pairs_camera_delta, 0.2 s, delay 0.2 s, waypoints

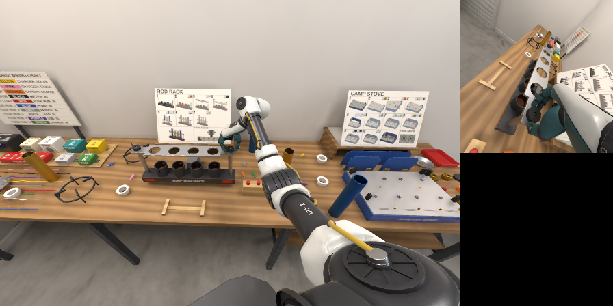R 1 -22 786, 0 74 68, -99 -9 10, 31, tips 15 23 124, 23 69 126, 6 70 126, -10 40 66, -22 40 59. Base. Head -28 42. Camera 763, 0 -74 -67

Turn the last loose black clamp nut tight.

position x=-1 y=+1 z=+0 rotation rx=-0.1 ry=+14.4 rz=+13.1 grip=-17 thumb thumb_x=+0 thumb_y=+6 thumb_z=-1 index index_x=+0 index_y=-7 index_z=-1 middle middle_x=+0 middle_y=-5 middle_z=-1 ring ring_x=+0 ring_y=+0 ring_z=-1 little little_x=+1 little_y=+0 little_z=-2 | base forward=-1 left=+1 turn_left=+0.0
